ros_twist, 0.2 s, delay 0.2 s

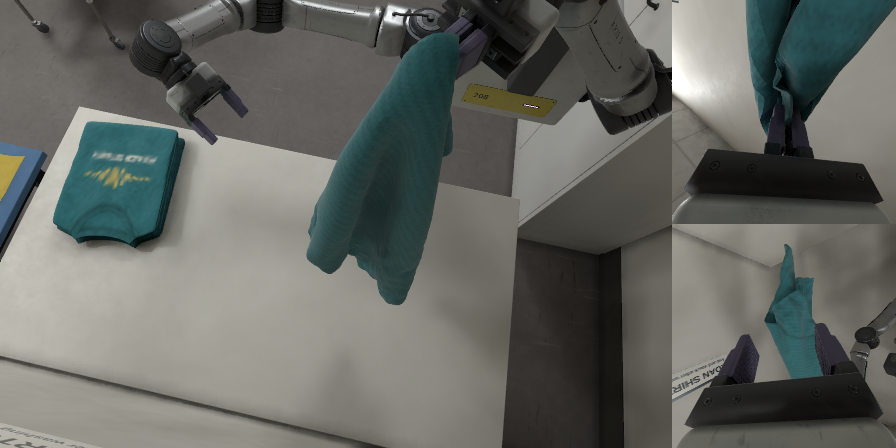R 395 -581 445, 41 78 -47, -88 47 0, 70. L 501 -255 818, 82 -57 -9, 57 82 -1, 4. Base. Camera 794 -305 1138, -34 -4 -94, -21 98 3

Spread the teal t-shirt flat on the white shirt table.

right_twist: {linear: {x: 0.000, y: 0.000, z: 0.000}, angular: {x: 0.00, y: 0.00, z: 0.00}}
right_gripper: {position: 0.070}
left_twist: {linear: {x: 0.000, y: 0.000, z: 0.000}, angular: {x: 0.00, y: 0.00, z: 0.00}}
left_gripper: {position: 0.000}
cmd_vel: {linear: {x: 0.000, y: 0.000}, angular: {z: 0.00}}
